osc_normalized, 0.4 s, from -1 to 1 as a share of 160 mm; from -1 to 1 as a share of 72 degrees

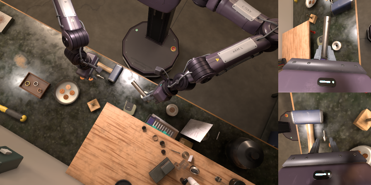R 551 -60 40, -1 20 -98, 100 6 0, 34. L 544 218 108, 45 -49 -75, -82 11 -56, 18. Camera 682 252 949, -16 -9 -98, -48 87 0

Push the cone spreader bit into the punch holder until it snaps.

[-0.002, 0.003, -0.145, 0.000, 0.000, 0.000, 0.39, 0.002, -0.001, -0.001, 0.000, 0.000, 0.000, 1.00]
